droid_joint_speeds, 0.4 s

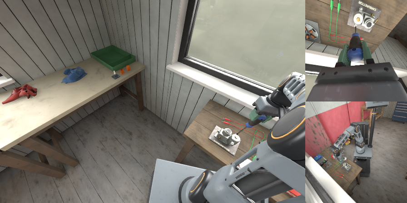R joints 34 8 104 0 68 -33, 392 -225 1040, 0 0 -100, 2 100 0, 31. Torso joints 451. Base. Head 12 49. Camera 15 183 1476, 64 14 -75, 21 -98 0

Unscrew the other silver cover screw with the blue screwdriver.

[0.02, 0.01, -0.01, 0.02, 0.03, -2.19, 0.77, 0.000, 0.000, 0.000, 0.000, 0.00, 0.00]
